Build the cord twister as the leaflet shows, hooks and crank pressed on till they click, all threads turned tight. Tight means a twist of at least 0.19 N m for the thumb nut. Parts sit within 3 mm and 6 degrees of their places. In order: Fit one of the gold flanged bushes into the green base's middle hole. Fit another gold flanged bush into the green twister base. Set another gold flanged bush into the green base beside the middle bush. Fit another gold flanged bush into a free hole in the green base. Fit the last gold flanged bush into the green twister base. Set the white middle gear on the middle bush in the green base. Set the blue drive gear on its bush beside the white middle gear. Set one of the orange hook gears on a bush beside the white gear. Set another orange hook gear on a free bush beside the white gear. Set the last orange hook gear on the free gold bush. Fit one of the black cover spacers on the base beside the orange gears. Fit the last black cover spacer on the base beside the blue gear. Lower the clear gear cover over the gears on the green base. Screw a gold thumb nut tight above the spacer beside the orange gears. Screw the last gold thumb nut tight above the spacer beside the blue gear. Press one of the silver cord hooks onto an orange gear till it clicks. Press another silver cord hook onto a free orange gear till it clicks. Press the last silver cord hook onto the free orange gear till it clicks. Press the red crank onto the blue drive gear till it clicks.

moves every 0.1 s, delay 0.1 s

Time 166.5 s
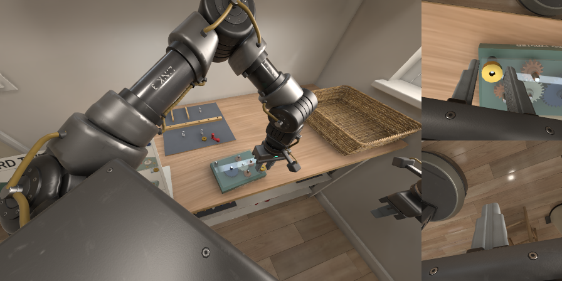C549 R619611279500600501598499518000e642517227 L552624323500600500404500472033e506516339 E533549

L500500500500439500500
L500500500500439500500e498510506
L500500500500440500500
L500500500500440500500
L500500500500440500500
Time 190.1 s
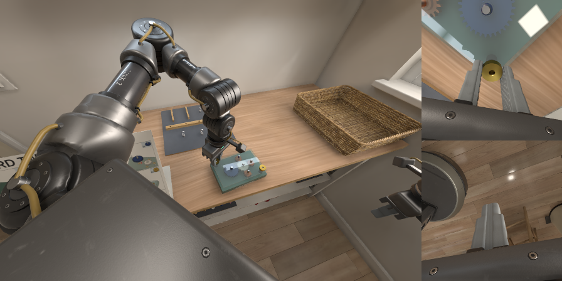C549 R619610279501600500598499518000e642517227 L506624330499600500427500432024e463531363 E533549

L501500499499564500500
L501500498499564500500
L501500498499564500500e500499500
L501500498499555500500
L501500498500531500500
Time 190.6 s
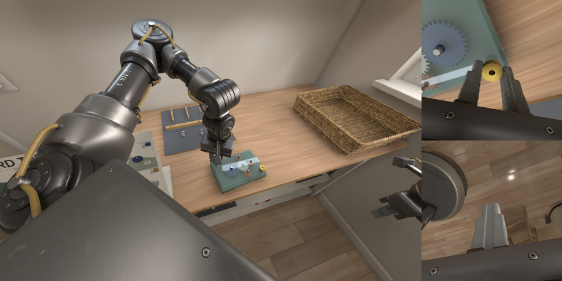C549 R619611279500600500598499518000e642517227 L506624330500600500407500536024e462531363 E533549

L501500499500511500500
hold
hold
L500500499500499500510
L500500499500499500509
hold
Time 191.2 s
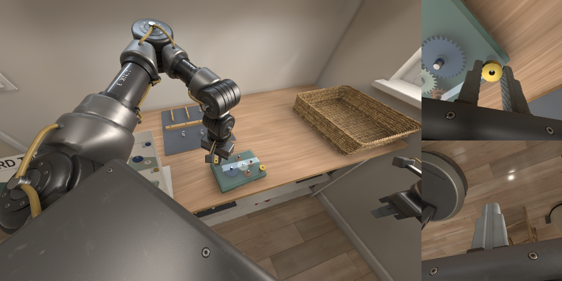C549 R619611279500600500598499518000e642517227 L506624330500600501414500552024e462531364 E533549

hold
L500500499500499500500
L500500500500485500500
L500500500500466500500
L500500500500451500500
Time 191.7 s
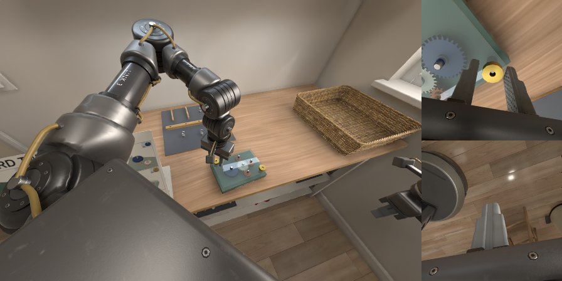C549 R619611279500600500598499518000e642517227 L506624330500600501408500539033e463531364 E533549

L500500500500444500500e501497499
L500500500500441500500
L500499500500440500500
L499499499500439500500
L499500500500439500500e499498500
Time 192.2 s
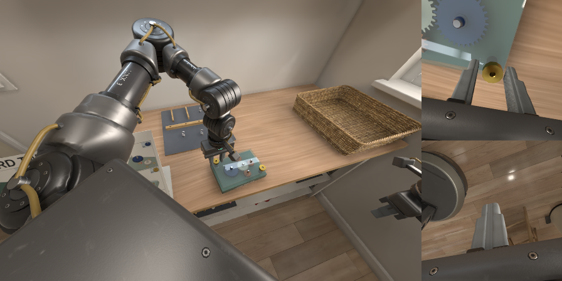C549 R619611279500600501598499518000e642517227 L507624330499600500411500454033e463531364 E533549

L500500500500439500500
L501500500500440500500
L500500499500440500500
L499500500501440500500e501498499
L499499500501440500500
